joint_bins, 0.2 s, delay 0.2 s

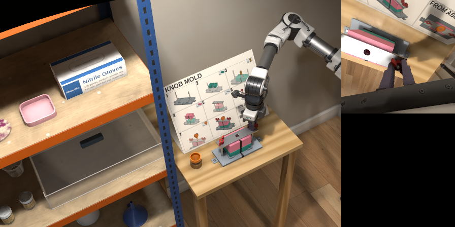R joints 30 107 -85 114 -73 87 93, 623 215 113, 0 0 -100, -14 -99 0, 17. Torso joints 605. Base. Camera 405 1450 1611, 28 -61 -75, -94 -32 -9

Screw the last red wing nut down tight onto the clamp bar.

128 128 128 128 128 128 128 1 128 128 128 128
